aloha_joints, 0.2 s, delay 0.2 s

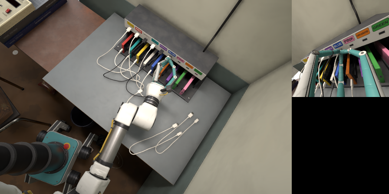R joints -14 23 11 105 33 -9 143, 608 -479 148, 100 -4 -9, -9 -48 -87, 0, tips 0 -7 197, 2 2 196, -6 7 198. Torso joints 465. Base. Camera 180 -464 841, 32 3 -95, 33 -94 8
[-0.241, 0.410, 0.190, 1.838, 0.573, -0.163, 2.497, 0.00, 0.000, -0.007, 0.197, 0.002, 0.002, 0.196, -0.006, 0.007, 0.198, 0.465, 0.000, 0.000, 0.000]

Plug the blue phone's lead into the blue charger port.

[-0.201, 0.275, 0.244, 1.860, 0.479, -0.231, 2.477, 0.11, 0.000, 0.010, 0.190, -0.016, -0.010, 0.186, 0.017, -0.010, 0.186, 0.465, 0.000, 0.000, 0.000]
